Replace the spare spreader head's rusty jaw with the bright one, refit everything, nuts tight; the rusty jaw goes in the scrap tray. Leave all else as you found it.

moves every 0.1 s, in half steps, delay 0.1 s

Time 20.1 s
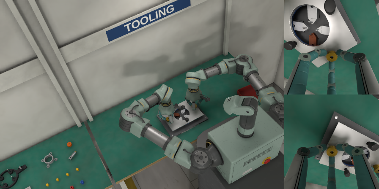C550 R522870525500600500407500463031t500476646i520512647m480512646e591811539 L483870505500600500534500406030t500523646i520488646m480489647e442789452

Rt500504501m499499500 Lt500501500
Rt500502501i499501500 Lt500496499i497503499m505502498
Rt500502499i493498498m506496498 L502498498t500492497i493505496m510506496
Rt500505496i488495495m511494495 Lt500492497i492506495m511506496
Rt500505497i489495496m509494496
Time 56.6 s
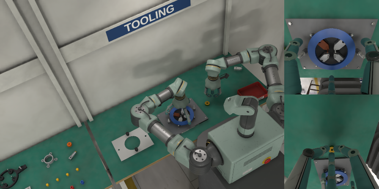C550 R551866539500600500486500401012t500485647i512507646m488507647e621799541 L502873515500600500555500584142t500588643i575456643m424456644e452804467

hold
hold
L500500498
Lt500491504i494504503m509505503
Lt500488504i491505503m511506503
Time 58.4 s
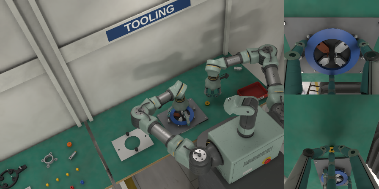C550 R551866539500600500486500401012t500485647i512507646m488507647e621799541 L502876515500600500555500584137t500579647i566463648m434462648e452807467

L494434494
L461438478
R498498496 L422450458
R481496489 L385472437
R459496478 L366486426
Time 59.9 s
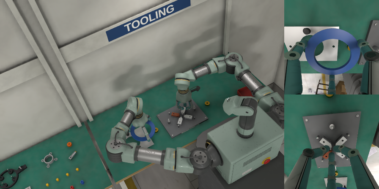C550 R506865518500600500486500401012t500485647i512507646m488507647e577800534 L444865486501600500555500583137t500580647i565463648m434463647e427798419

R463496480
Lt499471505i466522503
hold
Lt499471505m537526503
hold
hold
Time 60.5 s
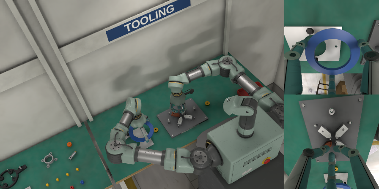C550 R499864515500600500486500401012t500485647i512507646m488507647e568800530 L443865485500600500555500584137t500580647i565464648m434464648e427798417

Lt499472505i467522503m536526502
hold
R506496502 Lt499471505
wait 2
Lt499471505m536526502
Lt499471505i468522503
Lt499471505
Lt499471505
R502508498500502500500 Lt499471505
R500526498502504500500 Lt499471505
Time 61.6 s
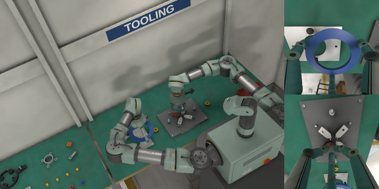C550 R499864516500600500486500401012t500485647i512507646m488507647e569800530 L443865485500600500555500584137t500580647i565464648m434464648e427798417

R500540498 Lt499471505i469521503
R500544500 Lt499471505
R502540500500502500500 Lt498471505m536527502
R502534500 Lt498471505
R502524498 Lt498471505
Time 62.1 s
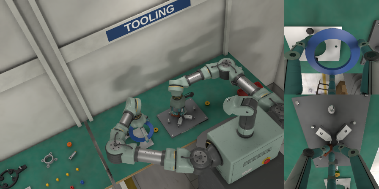C550 R499872516500600500484500401012t500485647i512507646m488507647e568804530 L443865485500600500555500584137t500580647i565464648m433464648e427798417

R504514498500500500500 Lt498471505i470521503
Lt498471505
Lt498471505
Rt500505500i496498500m505497500 Lt498471505
Lt498471505
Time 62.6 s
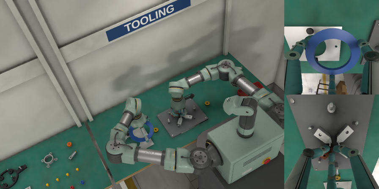C550 R499875516500600500484500401012t500486647i512507647m488507647e567807530 L443865485500600500555500583137t500580647i565464648m434464648e427798417

Rt500505500i496498500 Lt498470505i471521503
Rt500505500i495498500m505497500 Lt498470505
Rt500505500i495498500m505497500 Lt498470505
Rt500500499i495497500m501500500 Lt498470505
Rt500504497i496498497m505497496 Lt498470505
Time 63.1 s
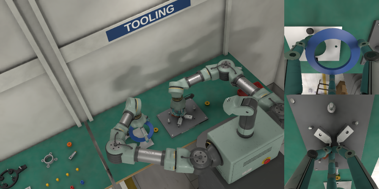C550 R499875516500600500484500401000t500492648i507504647m493504648e567807530 L443865485500600500555500584137t500580647i566464648m434464648e427798417

Rt500507495i493496494m509494493 Lt498470505
Rt500506497i496498496m507495495 Lt498470505i472521503
Lt498470505
Lt498470505
Lt498470505
Lt498470505
Lt498470505m535528502
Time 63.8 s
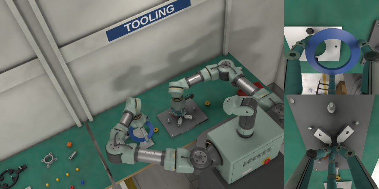C550 R499875516500600500484500401000t500492646i506503646m494504647e567807530 L443865485500600500555500584137t500580647i566464648m434464648e427798417

R502494498i495497497m506495496 Lt498470505i473520503
R502486498t500506497 Lt498470505
R502474498m507495496 Lt498469505
R504458500 Lt498469505
R508446500t500507497i495497497m508494495 Lt498469505
R530440507 Lt498469505
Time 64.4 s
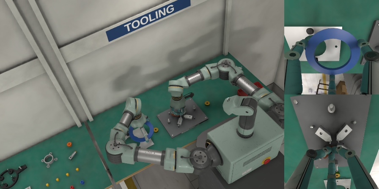C550 R499871516500600500484500401000t500492646i506503646m494504647e567805530 L443865485500600500555500584138t500580647i566464648m434464648e427798417

R555442513t500506498i496498498m507494496 Lt498469505
R591458522 Lt498469505i474520503
R615476529t500506497i495497497m508494495 Lt498469505
R632490534t500507496i494496497m509493494 Lt498469505
R636496534i494496496 Lt498469505
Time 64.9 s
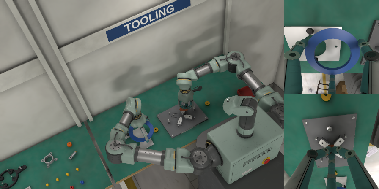C550 R513863519500600500484500401000t500492647i506503646m494504647e579798535 L443865485500600500555500584138t500580647i566464648m434464648e427798417

R638498534m509493493 Lt498469505
R638498534 Lt498469505
R638498534 Lt498469505
R638498534 Lt498469505
R636498534 Lt498469505
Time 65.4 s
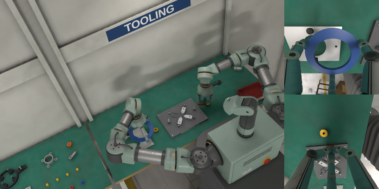C550 R541863526500600500484500401000t500492647i506503646m494503646e607798541 L443865485500600500555500584138t500580647i567465648m434464648e427798417

R636496534 Lt498469505
R636496534 Lt498469505
R638496534 Lt498469505
R638498534 Lt498468505i474519503
R636498534 Lt498468505
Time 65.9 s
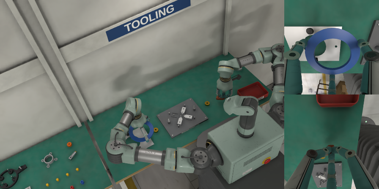C550 R569863532500600500484500401000t500492647i506503646m494503646e636798539 L443865485500600500555500584138t500580647i567465648m434464648e427799417

R636498534 Lt498468505
R636498534 Lt498468505
R636496534t500508496i495497498 Lt498468505
R634496532 Lt498468505
R624498530 Lt498468505
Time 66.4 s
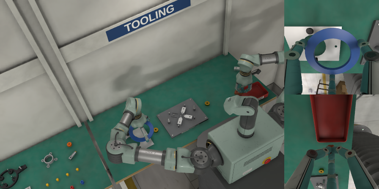C550 R597863539500600500484500401000t500492647i506503646m494503646e664799527 L443865485500600500555500584138t500580647i567465648m434465648e427799417

R611498527 Lt498468505
R587498522 Lt498468505
R565496515 Lt498468505i474518504
R536496508 Lt498468505
Lt498468505
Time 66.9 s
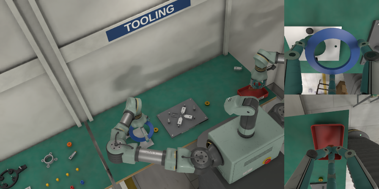C550 R616863543500600500484500401000t500492647i506503646m494503646e680803513 L443865485500600500555500584138t500580647i567464648m434465648e427799417

Lt498468505
Lt498468505
Lt498468505
Lt498468505
Lt498468505m534528502
Lt498468505
R498496496 Lt498468505
Lt498468505
Lt498468505i475518504
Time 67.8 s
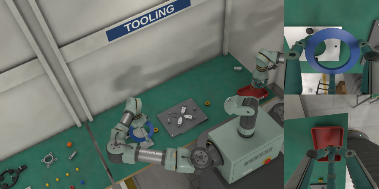C550 R617863544500600500484500401000t500492647i506503646m494503646e681803512 L443865485500600500555500583138t500580647i567464648m434465648e427799417

Lt498467505
Lt498467505
Lt498467505
Lt498467505
R500506500 Lt498467505
R496522502e490498508 Lt498467505
R494538504 Lt498467505
R496550502 Lt498467505
R498550500 Lt498467505
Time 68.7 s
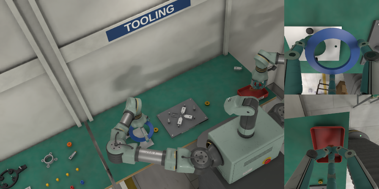C550 R617866544500600500484500401000t500492647i506503646m494503646e680803513 L443865485500600500555500584138t500580647i567464648m434465648e427799417

R502544498 Lt498467505
R500534498 Lt498467505
R500530498 Lt498467505
R500522498t499509495m508493494 Lt498467505
Lt498467505m533528502
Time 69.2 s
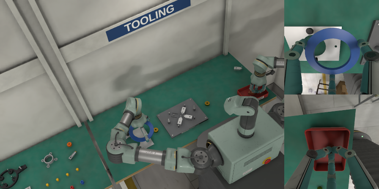C550 R616875544500600500484500401000t500492647i506503646m494503646e679805514 L443865485500600500555500584138t500580647i567464648m434465648e427799417

R502504498 Lt498467505
Lt498467505
Lt498467505
Lt498467505
R500498498t500506497i496497497m506495496 Lt498467505
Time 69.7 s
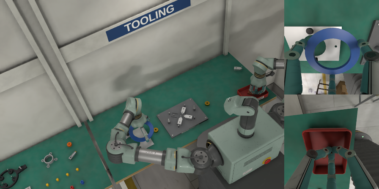C550 R617877544500600500484500401000t500493646i506504646m494503646e679806514 L443865485500600500555500584138t500580647i567464648m434465648e427799417

Rt500502499i499499499m502498499 Lt498467505
R500500498t500499500i501500500m499500500 Lt498467505
Rt500498500i502501500m498501500 Lt498467505
Rt500497500i503502500m497501500 Lt498467505
Rt500496500i504502500m496502500 Lt498467505i475517504
R500496498t500488500i509505500m489506500 Lt498467505
R500478498t500487500m488507500 Lt498467505
R500458502t500494500i503502500m492505500 Lt498467505
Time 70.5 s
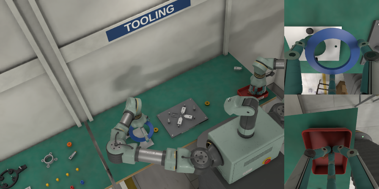C550 R617877544500600500484500401006t500489646i510506646m491505646e679806514 L443865485500600500555500584138t500580647i567464648m434465648e427799417

R493438522500502500500t500493500i507504500m493505500 Lt498466505
R484434547500504500500t500490500i511507500m491505500 Lt498466505
R472450585500506500500i510506500 Lt498467505
R461474616500508500500e423474562 Lt498467505
R454494636500508500500 Lt498467505
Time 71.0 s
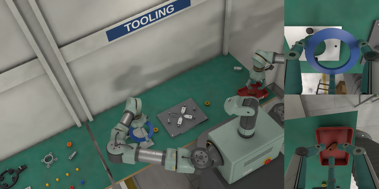C550 R615868549500600500483500402036t500473646i522512646m477513646e676803517 L443865485500600500555500584138t500580647i567464648m434465648e427799417

R453502642500508500500 Lt498467505i475518504m533528502
R453502644502506500500 Lt498467505
R453502642502506500500 Lt498467505
R456502632502506500500 Lt498466505
R460502620502506500500 Lt498466505
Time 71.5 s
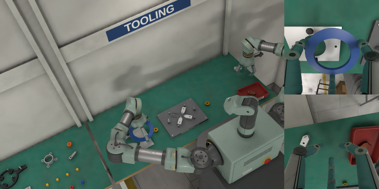C550 R606867580500600499477499403045t500469646i526515646m473515646e656800531 L443865486500600500555500583138t500580647i567464648m434465648e427798417

R468500596 Lt498466505
R477500569502504500500 Lt498467505
R488498539 Lt498467505m532527502
Lt498466505
Lt498466505
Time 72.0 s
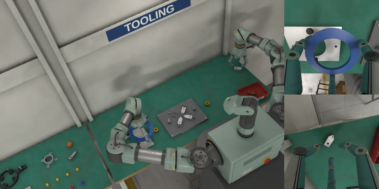C550 R600868600500600499474499403045t500469646i526515646m473515646e636801539 L443865486500600500555500583138t500580647i567464648m434465648e427798417

R502498498502500500500 Lt498466505
Lt498466505
Lt498466505
R502508498 Lt498466505
R502528496502502500500 Lt498466505
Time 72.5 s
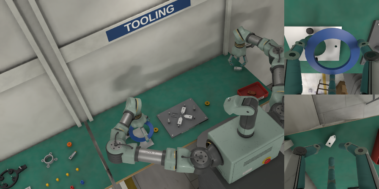C550 R600868600500600500474500404045t500469646i526515646m473515646e635801539 L443865485500600500555500584138t500580647i567464648m434465648e427798417

R504546496 Lt498466505
R502556496 Lt498466505
R502554498 Lt498466505
R502546498 Lt498466505
R502532498500500502500 Lt498466505
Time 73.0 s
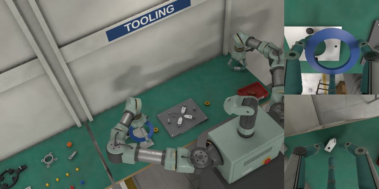C550 R600877600501600500473501404045t500469646i526515646m473515646e635806539 L443865485500600500555500584138t500580647i567464648m434465648e427798417

Lt498466505
Lt498466505
Lt498466505
Rt500504500i496498500m503499500 Lt498466505
Lt498466505
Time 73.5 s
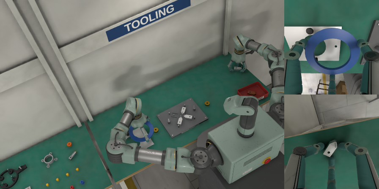C550 R600881600500600500473500404045t500469646i526515646m473515646e635809539 L443865485500600500555500584138t500580647i567464648m434465648e427798417

Ri496498500 Lt498466505
Rt500504500i496498500m503498500 Lt498466505
Ri496498500 Lt498466505
Rt500504500i496498500m503498500 Lt498466505
Rt500504501i496497500m503498501 Lt498466505
